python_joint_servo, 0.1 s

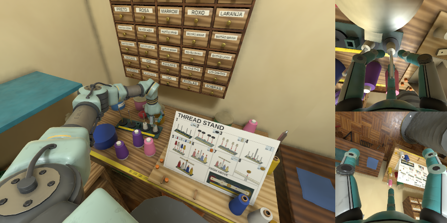R joints 155 56 -114 103 -110 149 77, 337 -337 1405, 0 0 -100, 0 100 0, 142, tips 0 -82 147, 71 41 147, -71 41 147. L joints 74 53 -90 65 -118 88 -49, 551 459 939, 1 -2 -100, 82 -58 2, 35, tips 0 26 146, 22 -12 146, -22 -12 147. Torso joints 492. Base. Camera 96 49 1537, 63 43 -65, 57 -82 0
right.servo_j([2.703, 0.983, -1.989, 1.795, -1.919, 2.599, 1.337])
right.gripper.move(0.142)
right.move_thumb(0.000, -0.082, 0.147)
right.move_index(0.071, 0.041, 0.147)
right.move_middle(-0.071, 0.041, 0.147)
left.servo_j([1.299, 0.924, -1.566, 1.129, -2.066, 1.536, -0.855])
left.gripper.move(0.035)
left.move_thumb(0.000, 0.026, 0.146)
left.move_index(0.022, -0.012, 0.146)
left.move_middle(-0.022, -0.012, 0.147)
torso.move(0.492)
base.move(0.000, 0.000, 0.000)

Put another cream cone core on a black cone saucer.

right.servo_j([2.706, 0.981, -1.991, 1.791, -1.919, 2.602, 1.333])
left.servo_j([1.418, 0.998, -1.573, 1.261, -2.107, 1.684, -0.859])
left.gripper.move(0.037)
left.move_thumb(0.000, 0.027, 0.146)
left.move_index(0.023, -0.013, 0.146)
left.move_middle(-0.023, -0.013, 0.147)
torso.move(0.491)
